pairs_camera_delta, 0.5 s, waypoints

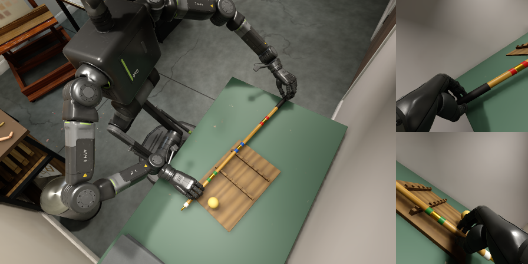R 7 246 1050, 57 56 60, 64 16 -75, 11, tips 15 31 124, 22 57 126, 3 55 125, -13 53 121, -28 51 109. L 433 -174 1210, 25 83 50, -51 -33 79, 14, tips 12 -33 123, 22 -64 127, 3 -62 126, -11 -47 117, -28 -55 110. Base. Camera 1860, -11 -45 -89

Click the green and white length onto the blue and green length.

R: position x=-8 y=+6 z=-3 rotation rx=+0.1 ry=-0.1 rz=-0.3 grip=-11 thumb thumb_x=+1 thumb_y=+12 thumb_z=-4 index index_x=-1 index_y=-7 index_z=-2 middle middle_x=+1 middle_y=-3 middle_z=-1 ring ring_x=+1 ring_y=-2 ring_z=-1 little little_x=+0 little_y=+0 little_z=+0 | L: position x=-3 y=+4 z=-1 rotation rx=-0.2 ry=+0.1 rz=+0.4 grip=-14 thumb thumb_x=+6 thumb_y=-25 thumb_z=-9 index index_x=-1 index_y=+13 index_z=-4 middle middle_x=+1 middle_y=+11 middle_z=-5 ring ring_x=+0 ring_y=+1 ring_z=+0 little little_x=+0 little_y=+0 little_z=+0 | base forward=+0 left=+0 turn_left=+0.0
